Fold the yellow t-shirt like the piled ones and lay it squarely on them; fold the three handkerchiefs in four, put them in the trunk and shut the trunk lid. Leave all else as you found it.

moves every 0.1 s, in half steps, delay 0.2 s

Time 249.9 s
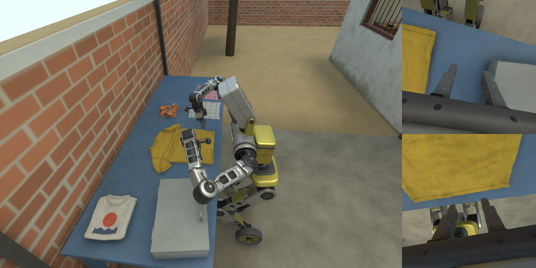C540 R505719530526596494504505600042e527672595 L502719446526596504496506400042e509685377

B480499577
B480499579
B480498579
B480498578
B481499574
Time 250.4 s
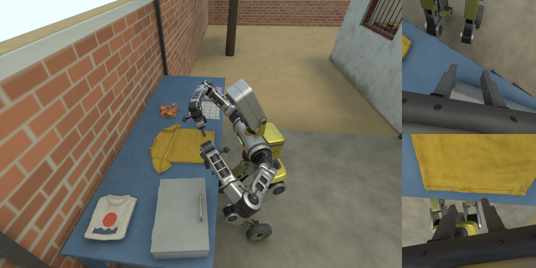C540 R505719509527596501476505597042e508672578 L525719428524596511524506403042e551685364

B482499569
B484499563
B486499556
B488499547
B490500537
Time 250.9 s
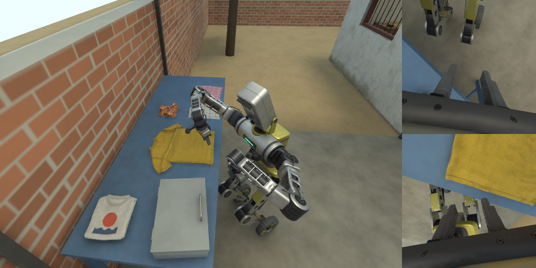C540 R511719490525596508451505587042e495672557 L552719417520596517549506413042e594685362

B493500527
B496500516
R499500502 L497500500 B499500505
B498500494
B496500483
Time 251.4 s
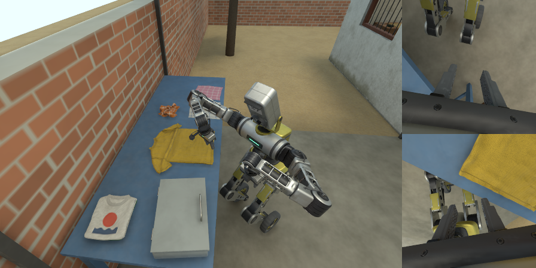C540 R515719482524596511440505580042e491672547 L565719415517596520560506420042e614685366

B493500474
R500500503 L499500502 B490500465
L499500502 B487501456
B485501447
B483501440
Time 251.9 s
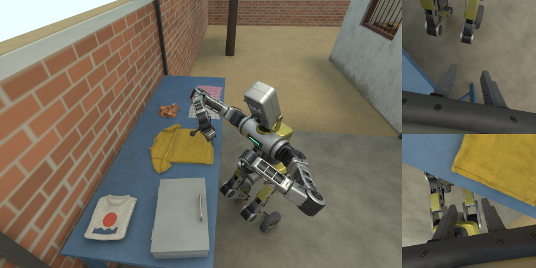C540 R517719490525596510446505584042e498673556 L562719419519596519554506416042e607685367

B482501434
B480501429
L500500500 B479501424
B478502421
B478502419
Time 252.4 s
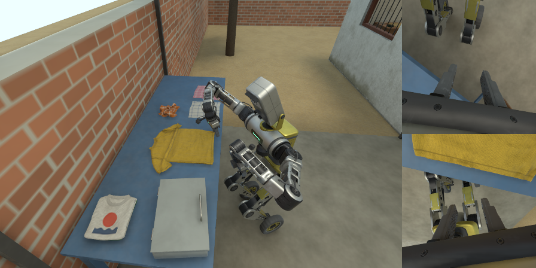C540 R527719514526596504467505594042e524673583 L555719434523596514533506406042e586685373

L500500500 B478502419
B478502420
B478502422
B479501424
B480501429
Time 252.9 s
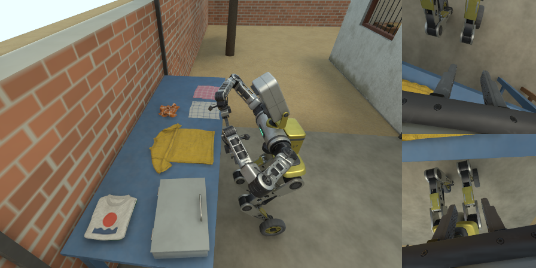C540 R548719540526596495497506600042e565673607 L550719456526596506503505400042e562685388

B482501435
B484501441
B486501448
B488500456
L500500498 B490500466
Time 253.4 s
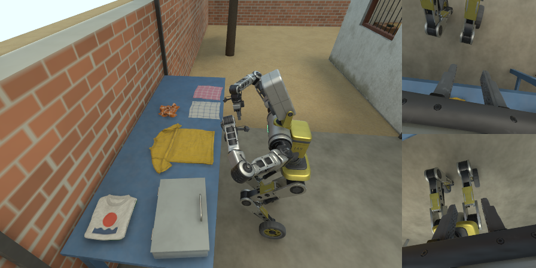C540 R572719556524596489523506597042e606673617 L553719475526596499477506403042e547685406

B493500475
B496500485
R498500499 L500500498 B500500495
B508500503
B519500509
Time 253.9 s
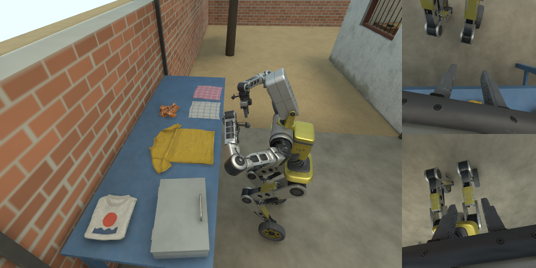C540 R584719562523596486534505594042e625673618 L555719483526596496466506406042e541685416

B532501514
B544501519
B554501523
B560501526
B563502528
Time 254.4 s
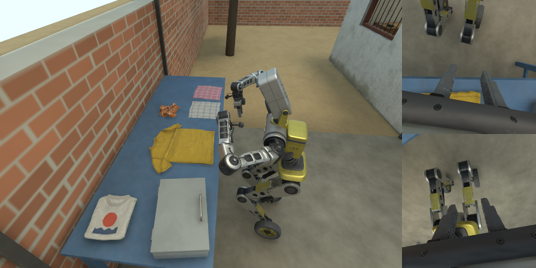C540 R569719563523596487530505595042e608673621 L544719484526597497470506405042e532685416

B563502528
B560501526
B555501524
L502500500 B547501521
B537501517
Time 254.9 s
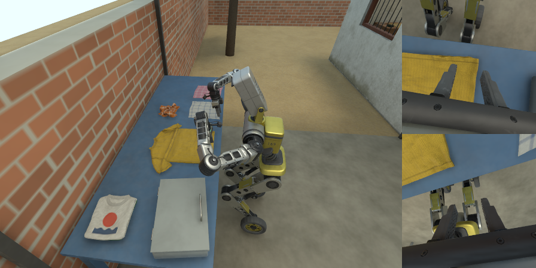C540 R531719566525596490521505598042e563673627 L513719484526596500479506402042e509685415

B525500511
B512500505
hold
hold
hold
